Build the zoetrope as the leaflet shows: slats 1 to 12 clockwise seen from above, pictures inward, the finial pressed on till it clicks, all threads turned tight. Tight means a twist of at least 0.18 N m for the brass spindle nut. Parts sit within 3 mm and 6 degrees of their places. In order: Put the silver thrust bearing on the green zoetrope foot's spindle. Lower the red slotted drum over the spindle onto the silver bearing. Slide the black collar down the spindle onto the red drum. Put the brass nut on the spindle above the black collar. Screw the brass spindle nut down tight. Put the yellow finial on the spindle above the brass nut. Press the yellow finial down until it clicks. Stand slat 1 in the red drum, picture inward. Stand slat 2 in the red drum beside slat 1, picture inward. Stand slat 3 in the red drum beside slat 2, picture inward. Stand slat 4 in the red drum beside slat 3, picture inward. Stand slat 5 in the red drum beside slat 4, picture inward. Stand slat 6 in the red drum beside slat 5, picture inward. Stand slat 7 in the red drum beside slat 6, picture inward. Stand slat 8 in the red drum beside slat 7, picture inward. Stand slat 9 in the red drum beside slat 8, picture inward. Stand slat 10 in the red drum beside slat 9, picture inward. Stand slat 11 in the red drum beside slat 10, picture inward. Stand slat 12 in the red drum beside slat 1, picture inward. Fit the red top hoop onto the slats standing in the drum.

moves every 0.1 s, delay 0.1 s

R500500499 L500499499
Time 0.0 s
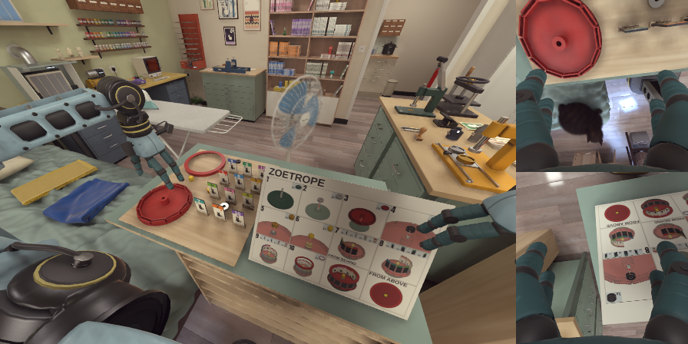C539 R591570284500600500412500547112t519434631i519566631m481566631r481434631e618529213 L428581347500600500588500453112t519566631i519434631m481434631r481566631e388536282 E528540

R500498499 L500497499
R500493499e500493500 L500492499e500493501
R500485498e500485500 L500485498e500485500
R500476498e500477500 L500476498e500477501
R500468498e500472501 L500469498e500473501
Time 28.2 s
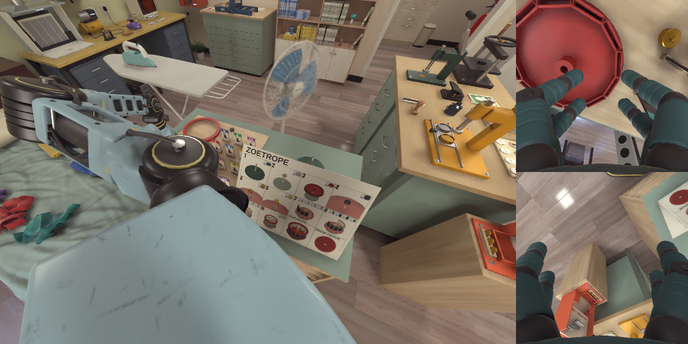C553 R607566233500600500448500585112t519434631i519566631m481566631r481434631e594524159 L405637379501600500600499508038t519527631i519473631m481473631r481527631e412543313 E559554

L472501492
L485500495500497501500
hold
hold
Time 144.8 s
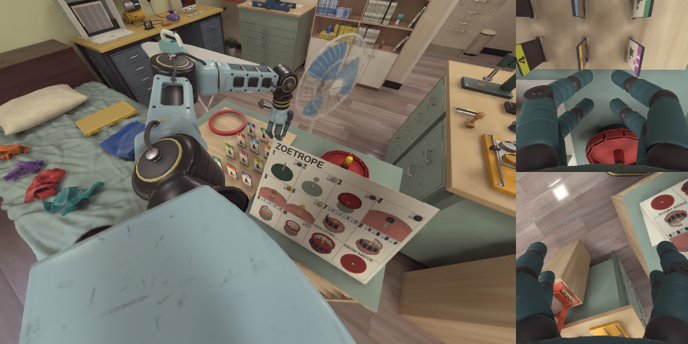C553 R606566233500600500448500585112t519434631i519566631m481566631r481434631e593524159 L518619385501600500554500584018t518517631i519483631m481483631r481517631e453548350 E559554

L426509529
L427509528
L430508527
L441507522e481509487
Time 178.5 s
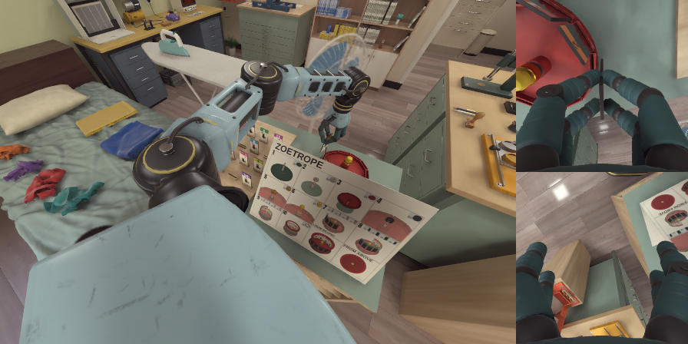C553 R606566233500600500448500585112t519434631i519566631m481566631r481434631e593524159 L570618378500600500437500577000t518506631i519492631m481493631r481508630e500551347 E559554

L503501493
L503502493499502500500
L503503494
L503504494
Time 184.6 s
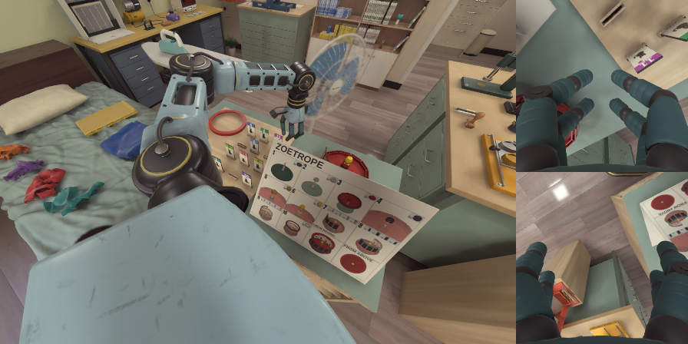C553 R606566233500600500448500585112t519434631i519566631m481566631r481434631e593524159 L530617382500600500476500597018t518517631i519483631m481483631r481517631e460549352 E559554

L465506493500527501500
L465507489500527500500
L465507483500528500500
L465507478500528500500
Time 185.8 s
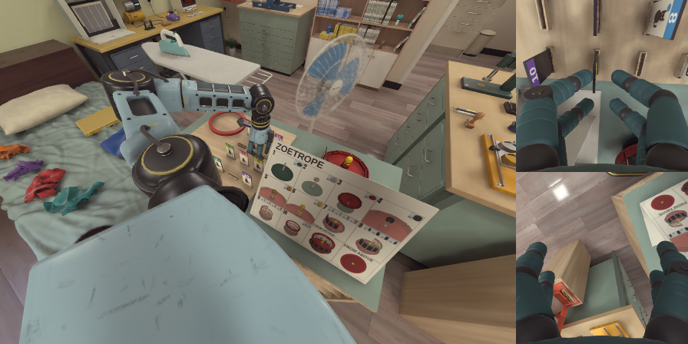C553 R606566233500600500448500585112t519434631i519566631m481566631r481434631e594524159 L502623364501600501552499586018t518517631i519483631m481483631r481517631e432552339 E559554

L497500496
hold
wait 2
L499508499
L499518499
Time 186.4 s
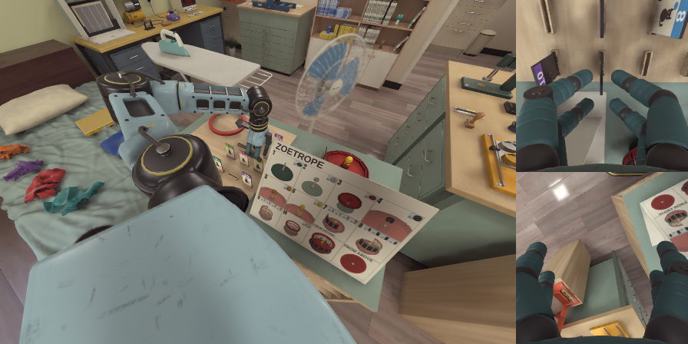C553 R606566233500600500448500585112t519434631i519566631m481566631r481434631e594524159 L501624362500600500554500584018t518517631i519483631m481483631r481517631e430552338 E559554

L499527499
L499530499t500495500i500505500m500504500r500496500
L500525499500501500500
L499517499t500495500i500505500m500504500r500496500
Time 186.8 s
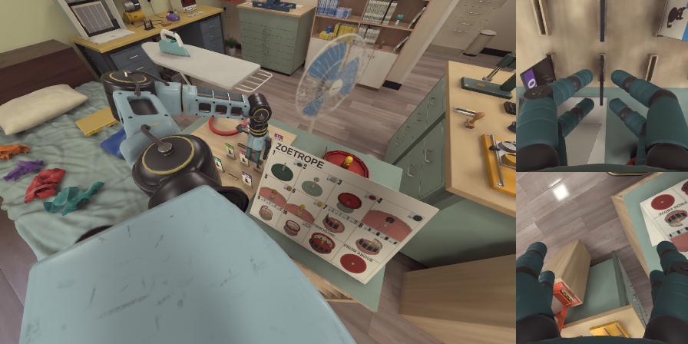C553 R606566233500600500448500585112t519434631i519566631m481566631r481434631e594524159 L501632362500600500554500584014t518515631i519485631m481484631r481515631e432552339 E559554

L500509499500500500500t500495500i500505500m500504500r500496500
Lt500495500i500505500m500504500r500496500
Lt500495500i500505500m500504500r500496500
Lt500495500i500505500m500504500r500496500
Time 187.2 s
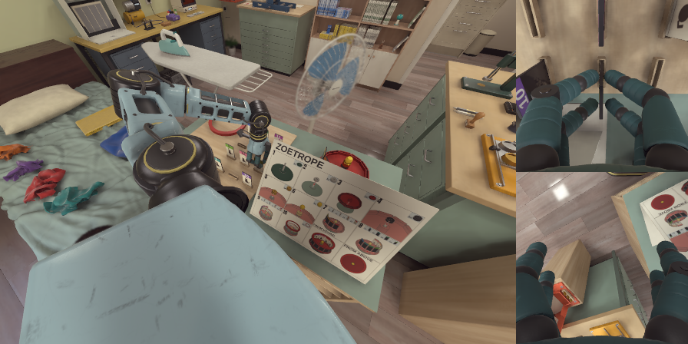C553 R606566233500600500448500585112t519434631i519566631m481566631r481434631e594524159 L501635362500600500554500584003t518509631i519490631m481488631r481511631e433552340 E559554

L499499499t500500499i500500499m500504500r500496500
Lt500501499i500500499m500499500r500495500
Lt500494498i500508497m500505498r500495498
Lt500487495i500518492m500515493r500487493
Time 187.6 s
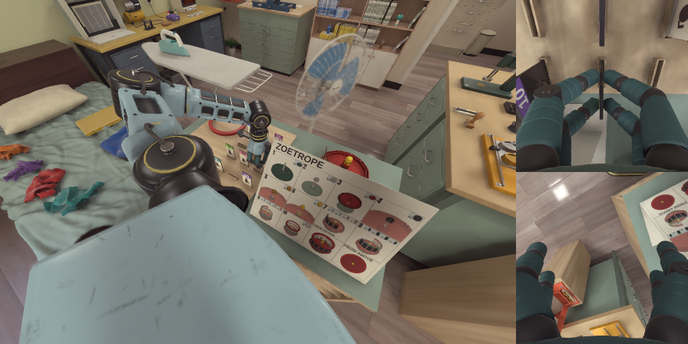C553 R606566233500600500448500585112t519434631i519566631m481566631r481434631e594524159 L501635362500600500554500584002t518509631i519490631m481490631r481508631e433552340 E559554

L500498499t500483492i500526487m500524487r500478487
L500488499t500483491i500527485m500525486r500477486
L500477499
L503464501500498500500m500523486
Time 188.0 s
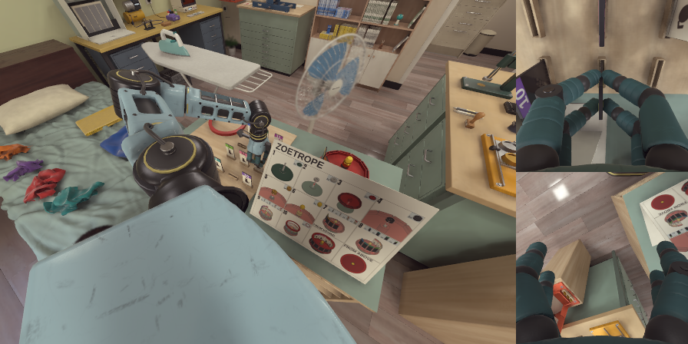C553 R606566233500600500448500585112t519434631i519566631m481566631r481434631e594524159 L501634362500600500554500584000t518506631i519492631m481492631r481506630e433552340 E559554

L507457505500496500500
L515460513500491500500
L524467521500486500500
L533475529500480500500
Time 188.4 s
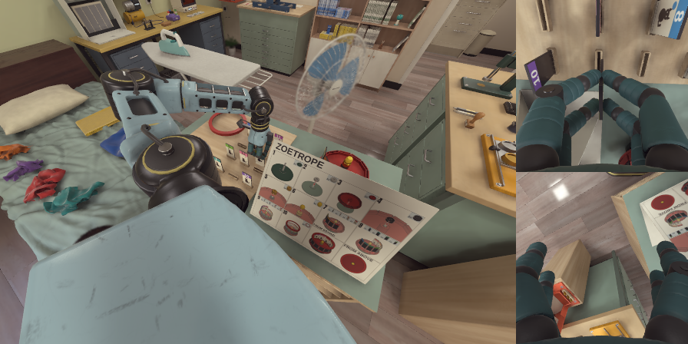C553 R606566233500600500448500585112t519434631i519566631m481566631r481434631e594524159 L503623364500600500551500586000t518506631i519492631m481492630r481506630e432551339 E559554

L539478534500477500500
L543480534500475500500
L545481531500474500500
L547481526501473500500
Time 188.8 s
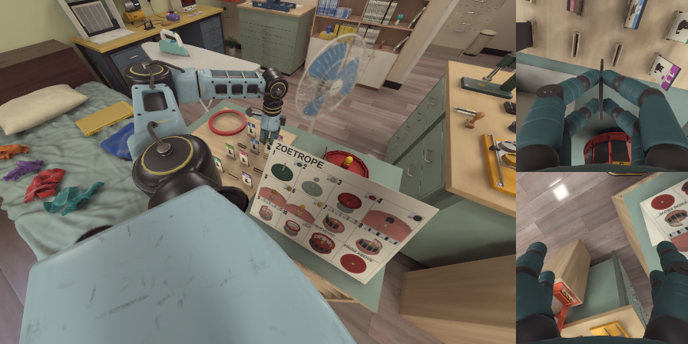C553 R606566233500600500448500585112t519434631i519566631m481566631r481434631e594524159 L513616374500600499531501595000t518506631i519492631m481492630r481506630e443551346 E559554

Re500499501 L548482521501473500500e551492516
L549482517501473500500
L550482513501473500500
L551482509502474500500
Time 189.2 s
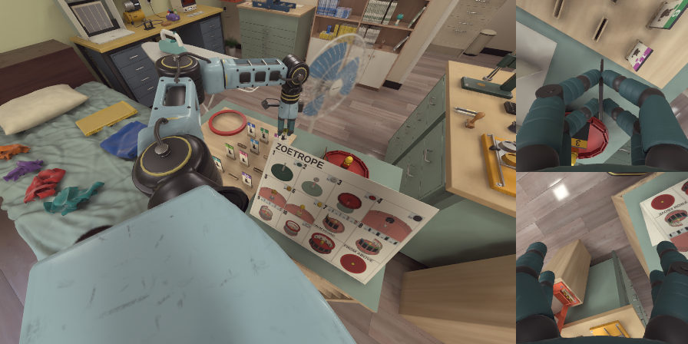C553 R606566233500600500448500585112t519434631i519566631m481566631r481434631e593523159 L528611381500600499503501600000t518506631i519492631m481492630r481506630e458549351 E559554

L551482505502474500500
L552482500501474499500
L553482495501473499500
L555482490501473499500
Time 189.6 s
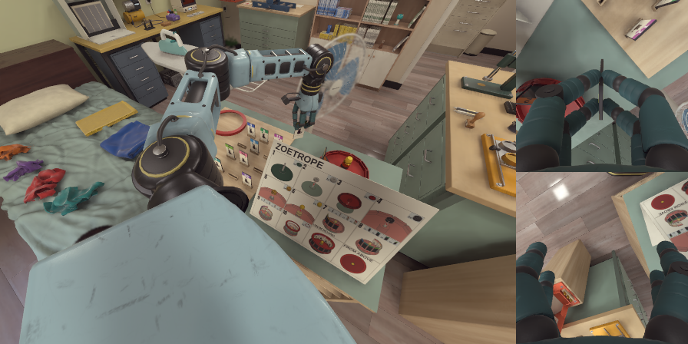C553 R606566233500600500448500585112t519434631i519566631m481566631r481434631e593523159 L544606384499600499475500597000t518506631i519492631m481492630r481506630e474546353 E559554

L555482486501474500500
L552483484501476500500t500483490i500527484m500522487r500478487
L546487484501479499500
L534500487501484499500
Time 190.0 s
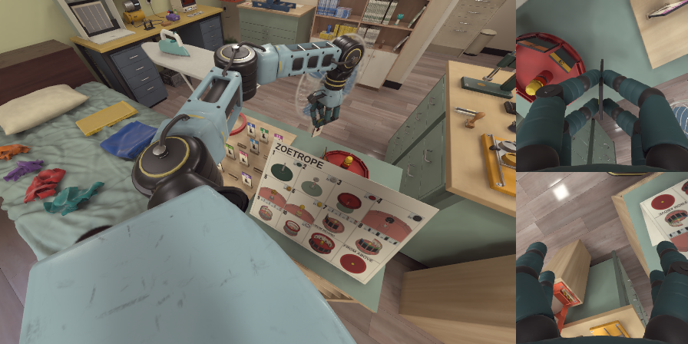C553 R606566233500600500448500585112t519434631i519566631m481566631r481434631e593523159 L562600380499600499447500585000t518506631i519492631m481492630r481506630e493544350 E559554

L522515491501489499500
L512535495
L505548497
L501548499
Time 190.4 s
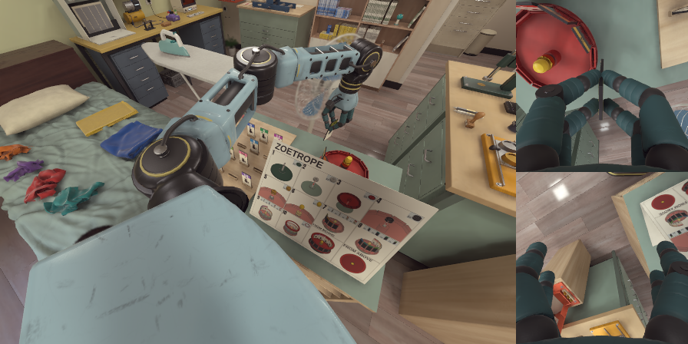C553 R606566233500600500448500585112t519434631i519566631m481566631r481434631e593523159 L569603378500600500437500578000t518506630i519492631m481492630r481506630e498546348 E559554

L499540499
L498526499
L498514499
L499506499
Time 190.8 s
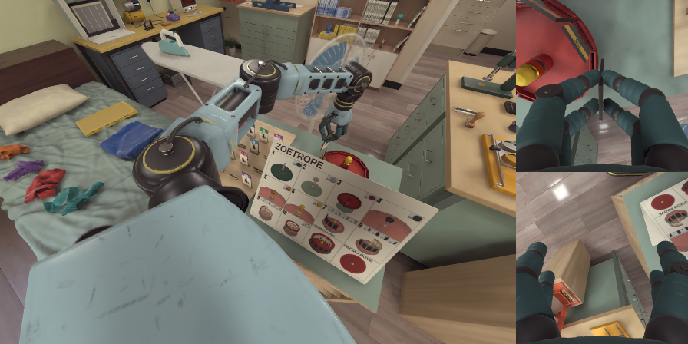C553 R606566233500600500448500585112t519434631i519566631m481566631r481434631e593523158 L570616378500600500437500577000t518506630i519492631m481492630r481506630e500551348 E559554

L499502499
hold
hold
hold
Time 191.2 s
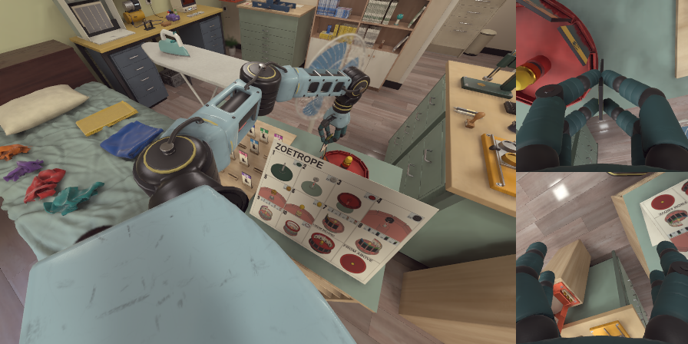C553 R606566233500600500448500585112t519434631i519566631m481566631r481434631e593523159 L570618378500600500437500577000t518506630i519492631m481492630r481506630e500552348 E559554

L500499498
L501500496499500500500
L503501495
L503502494
L504502494499500499500
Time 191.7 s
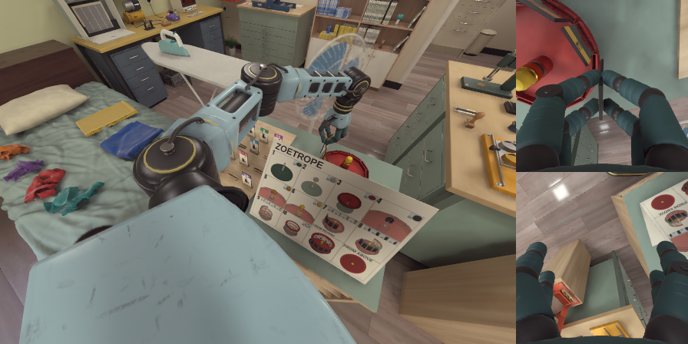C553 R606566233500600500448500585112t519434631i519566631m481566631r481434631e593523159 L571618377500600499437500577000t518506630i519492631m481492630r481506630e500552347 E559554

L503502494499501499500
L503503494498501499500i500527483m500522488r500479488
L502504495
L501506496
